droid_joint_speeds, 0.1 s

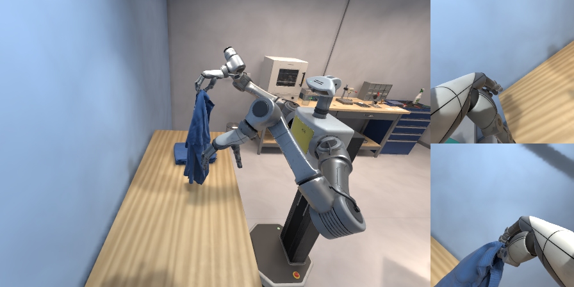R joints 94 61 -43 98 -116 82 -134, 662 -123 675, 41 8 -91, 89 17 42, 0, tips 19 52 131, 25 68 136, 6 63 134, -11 61 132. L joints 59 75 -18 124 78 -101 54, 580 345 559, 0 0 -100, -100 0 0, 104, tips 9 10 133, 25 -112 135, 7 -113 135, -11 -113 131. Torso joints 844. Base. Camera 665 903 963, -8 -86 -50, -100 5 7

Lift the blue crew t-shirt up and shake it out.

[0.02, 0.03, -0.06, -0.01, 0.02, -0.05, 0.01, 1.00, 0.000, 0.000, 0.000, 0.000, 0.000, 0.000, 0.000, 0.000, 0.000, 0.000, 0.000, 0.000, 0.00, 0.02, -0.02, 0.03, 0.01, 0.02, 0.03, 0.00, 0.000, 0.000, 0.000, 0.000, 0.000, 0.000, 0.000, 0.000, 0.000, 0.000, 0.000, 0.000, 0.088, 0.000, 0.000, 0.00]
